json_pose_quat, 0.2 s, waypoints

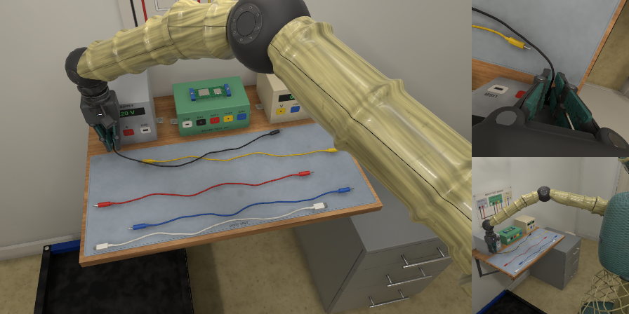R 993 -183 58, -1 0 -100, 54 84 0, 10. Camera 289 66 755, 46 -48 -75, -71 -70 1
{"arm": {"position": [0.993, -0.183, 0.058], "rotation": [0.003, -0.284, -0.959, 0.001], "gripper": 0.010}}

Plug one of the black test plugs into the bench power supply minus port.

{"arm": {"position": [0.995, -0.184, 0.058], "rotation": [-0.001, -0.283, -0.959, 0.000], "gripper": 0.034}}
